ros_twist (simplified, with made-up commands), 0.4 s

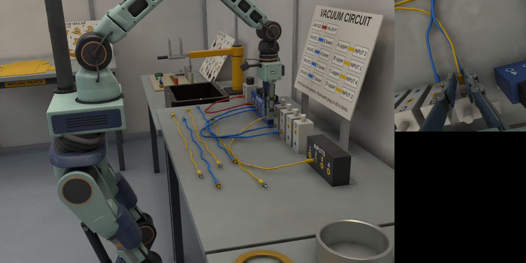R 594 33 80, 0 0 -100, 0 100 0, 18. Base. Camera 92 -1393 564, 16 93 -34, 98 -19 -5

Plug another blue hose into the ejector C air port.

twist: {linear: {x: -0.010, y: -0.001, z: 0.031}, angular: {x: 0.00, y: 0.01, z: -0.01}}
gripper: {position: 0.022}
cmd_vel: {linear: {x: 0.000, y: 0.000}, angular: {z: 0.000}}
